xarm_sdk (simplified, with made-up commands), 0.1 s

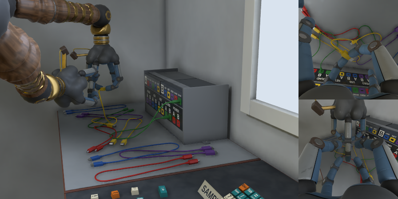R 553 28 1008, 54 83 -17, 53 -49 -70, 55, tips 0 -37 179, 37 0 179, 0 37 179, -37 0 179. L 630 146 963, 0 0 -100, -83 55 0, 9, tips 0 14 162, 115 0 177, 0 -15 162, -115 0 177. Base. Camera 459 -1056 1209, 27 93 -23, 96 -29 -3
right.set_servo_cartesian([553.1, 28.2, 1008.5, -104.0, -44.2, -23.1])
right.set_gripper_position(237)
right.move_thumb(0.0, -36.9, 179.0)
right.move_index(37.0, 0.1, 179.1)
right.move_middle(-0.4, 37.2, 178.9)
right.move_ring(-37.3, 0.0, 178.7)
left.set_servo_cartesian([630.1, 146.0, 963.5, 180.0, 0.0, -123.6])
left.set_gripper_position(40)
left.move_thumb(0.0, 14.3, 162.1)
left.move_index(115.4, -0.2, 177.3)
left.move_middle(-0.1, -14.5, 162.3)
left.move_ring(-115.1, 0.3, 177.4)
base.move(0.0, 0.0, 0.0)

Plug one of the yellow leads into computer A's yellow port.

right.set_servo_cartesian([587.0, 80.2, 1006.9, -104.0, -44.2, -23.5])
right.set_gripper_position(212)
right.move_thumb(0.0, -32.9, 179.0)
right.move_index(32.5, 0.1, 179.1)
right.move_middle(-0.4, 33.7, 178.9)
right.move_ring(-33.8, 0.0, 178.7)
left.set_servo_cartesian([630.4, 146.5, 963.1, 180.0, -0.1, -123.6])
left.set_gripper_position(0)
left.move_thumb(0.0, 7.7, 157.5)
left.move_index(115.3, -0.2, 177.4)
left.move_middle(0.1, -3.5, 155.3)
left.move_ring(-116.1, 0.3, 176.8)
